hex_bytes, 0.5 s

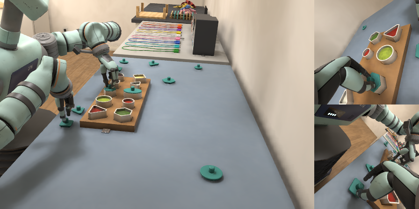R -262 429 808, 0 100 0, 7 0 100, 15, tips 13 20 105, 13 59 105, 5 37 62. L -156 399 1009, 0 100 0, -82 0 58, 3, tips 13 -29 105, 13 -52 105, 5 -37 56. Base. Camera 463, 2 42 91, 100 -5 0

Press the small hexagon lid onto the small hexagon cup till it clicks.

802802875800800800FB28028568008017A8802800800800800800800800800800DA27FE86C8027FE79A80380080080D800800800
